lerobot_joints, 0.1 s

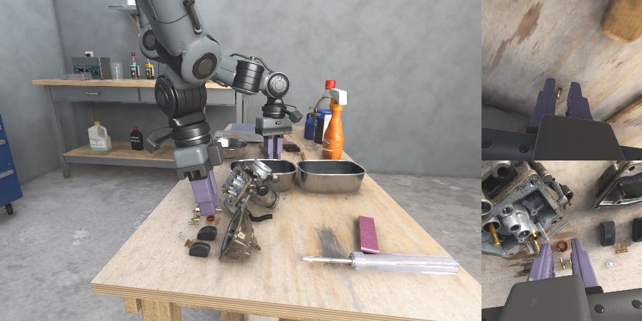R joints 58 35 -122 98 -32 -42 140, 329 -187 34, 21 0 -98, 0 -100 0, 24. L joints 6 -11 -10 71 30 -75 102, 445 125 31, 2 -4 -100, 87 50 0, 18. Torso joints 549. Base. Camera 440 -631 276, -11 94 -32, 99 12 1
{"right_j1.pos": 58.0, "right_j2.pos": 35.2, "right_j3.pos": -122.3, "right_j4.pos": 97.7, "right_j5.pos": -31.6, "right_j6.pos": -41.6, "right_j7.pos": 140.5, "right_grip.pos": 26, "left_j1.pos": 6.0, "left_j2.pos": -10.6, "left_j3.pos": -10.3, "left_j4.pos": 70.7, "left_j5.pos": 30.4, "left_j6.pos": -75.1, "left_j7.pos": 101.6, "left_grip.pos": 19, "t1.pos": 548.7, "forward.pos": 0.0, "left.pos": 0.0, "turn_left.pos": 0.0}

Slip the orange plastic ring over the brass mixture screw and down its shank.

{"right_j1.pos": 56.8, "right_j2.pos": 33.5, "right_j3.pos": -122.8, "right_j4.pos": 93.8, "right_j5.pos": -29.4, "right_j6.pos": -39.9, "right_j7.pos": 138.9, "right_grip.pos": 26, "left_j1.pos": 6.4, "left_j2.pos": -10.8, "left_j3.pos": -8.9, "left_j4.pos": 67.5, "left_j5.pos": 26.2, "left_j6.pos": -72.4, "left_j7.pos": 105.3, "left_grip.pos": 19, "t1.pos": 549.5, "forward.pos": 0.0, "left.pos": 0.0, "turn_left.pos": 0.0}
